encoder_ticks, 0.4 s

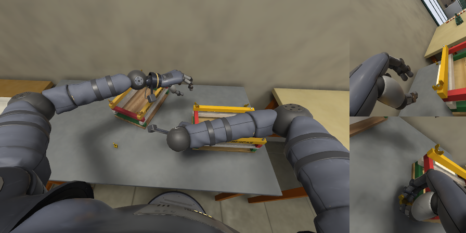R joints 73 9 -106 114 34 -99 119, 406 33 66, 0 0 -100, 99 -17 0, 8, tips 14 33 125, 24 57 126, 6 55 125, -10 41 59, -21 40 53. L joints 65 48 -79 101 102 -16 -31, 578 48 200, 28 -50 -82, -41 71 -57, 30, tips 15 -25 124, 24 -69 125, 7 -69 126, -10 -40 66, -22 -39 60. Torso joints 742. Base. Camera 122 14 624, 58 11 -81, 18 -98 0
2873,2154,845,3343,2436,925,3397,8,14,33,125,24,57,126,6,55,125,-10,41,59,-21,40,53,2792,2592,1153,3192,3211,1862,1697,30,15,-25,124,24,-69,125,7,-69,126,-10,-40,66,-22,-39,60,742,0,0,2048

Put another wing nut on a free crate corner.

2970,2303,910,3436,2512,961,3292,0,15,42,122,23,51,124,6,52,123,-11,42,58,-21,41,52,2798,2588,1148,3193,3205,1857,1703,23,15,-29,124,24,-64,125,7,-63,126,-10,-40,66,-21,-39,60,742,0,0,2048
